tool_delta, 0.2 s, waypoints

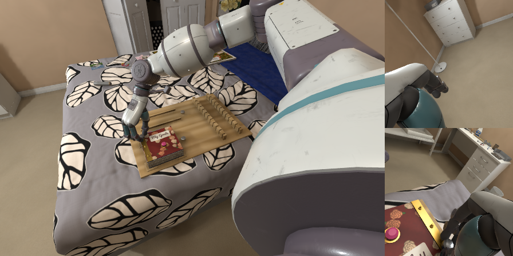R -214 529 491, 3 100 1, -57 2 -82, 11, tips 21 43 153, 34 75 154, 9 74 154. L -712 225 -61, 0 100 0, 87 0 -50, 119, tips 22 14 152, 30 -130 154, 6 -130 154. Base. Head -60 45. Camera 1300, 0 71 71, 100 0 0

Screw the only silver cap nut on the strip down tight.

R501500501498499539489t502510497i499494499m500496498 L500499500500500500500 B500500500 E501500
